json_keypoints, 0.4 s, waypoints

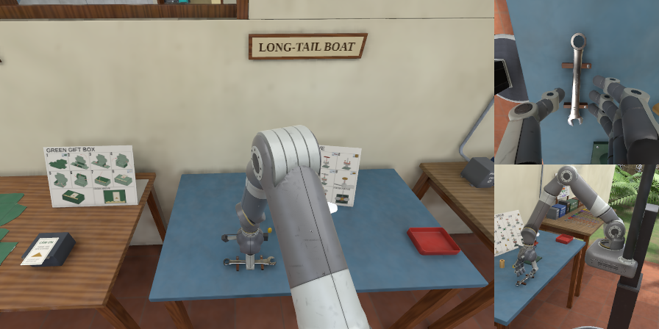R 526 128 54, 1 0 -100, 100 -2 1, 45, tips 0 -34 179, 30 38 182, 0 34 181, -30 35 181. Base. Camera 26 154 928, 78 -2 -63, -3 -100 0
{"arm": {"points": [524.2, 127.6, 173.9, 493.5, 128.4, 53.5, 558.1, 127.0, 54.3], "thumb": [0.0, -34.2, 178.8], "index": [30.3, 37.5, 181.8], "middle": [0.0, 33.8, 181.3], "ring": [-30.3, 35.1, 181.1]}, "base": [0.0, 0.0, 0.000]}

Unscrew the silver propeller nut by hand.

{"arm": {"points": [524.2, 127.6, 173.8, 439.7, 129.5, 52.7, 611.9, 125.8, 54.9], "thumb": [0.0, -92.9, 175.7], "index": [30.3, 116.8, 163.3], "middle": [0.0, 90.3, 178.0], "ring": [-30.3, 118.2, 161.9]}, "base": [0.0, 0.0, 0.001]}
